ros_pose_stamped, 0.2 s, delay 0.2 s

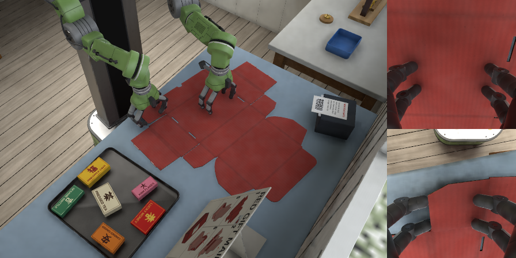R 388 -168 5, 0 9 -100, -1 100 9, 53, tips 18 -35 134, 18 35 134, -18 34 134, -18 -35 134. L 509 48 17, 1 0 -100, 0 100 0, 91, tips 18 53 147, 18 -54 147, -18 -53 146, -18 54 147. Base. Camera 1061 -603 976, -43 42 -80, 69 73 1
right_pose: {position: {x: 0.3884, y: -0.1678, z: 0.0049}, orientation: {x: -0.003, y: 0.999, z: 0.047, w: 0.000}}
right_gripper: {position: 0.0534}
right_thumb: {thumb_x: 0.0184, thumb_y: -0.0349, thumb_z: 0.1336}
right_index: {index_x: 0.0184, index_y: 0.0345, index_z: 0.1337}
right_middle: {middle_x: -0.0184, middle_y: 0.0344, middle_z: 0.1339}
right_ring: {ring_x: -0.0184, ring_y: -0.0353, ring_z: 0.1337}
left_pose: {position: {x: 0.5085, y: 0.0475, z: 0.0173}, orientation: {x: 0.001, y: 1.000, z: -0.001, w: 0.004}}
left_gripper: {position: 0.0906}
left_thumb: {thumb_x: 0.0184, thumb_y: 0.0525, thumb_z: 0.1470}
left_index: {index_x: 0.0184, index_y: -0.0541, index_z: 0.1467}
left_middle: {middle_x: -0.0184, middle_y: -0.0528, middle_z: 0.1464}
left_ring: {ring_x: -0.0184, ring_y: 0.0537, ring_z: 0.1467}
base: {forward: 0.0000, left: 0.0000, turn_left: 0.000}

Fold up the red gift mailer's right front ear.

right_pose: {position: {x: 0.3892, y: -0.1606, z: 0.0233}, orientation: {x: -0.003, y: 0.999, z: 0.049, w: -0.001}}
right_gripper: {position: 0.0529}
right_thumb: {thumb_x: 0.0184, thumb_y: -0.0341, thumb_z: 0.1331}
right_index: {index_x: 0.0184, index_y: 0.0346, index_z: 0.1337}
right_middle: {middle_x: -0.0184, middle_y: 0.0346, middle_z: 0.1338}
right_ring: {ring_x: -0.0184, ring_y: -0.0336, ring_z: 0.1337}
left_pose: {position: {x: 0.5058, y: 0.0476, z: 0.0077}, orientation: {x: -0.002, y: 1.000, z: 0.001, w: -0.001}}
left_gripper: {position: 0.0875}
left_index: {index_x: 0.0184, index_y: -0.0509, index_z: 0.1476}
left_middle: {middle_x: -0.0184, middle_y: -0.0532, middle_z: 0.1469}
left_ring: {ring_x: -0.0184, ring_y: 0.0448, ring_z: 0.1477}
base: {forward: 0.0000, left: -0.0001, turn_left: 0.000}
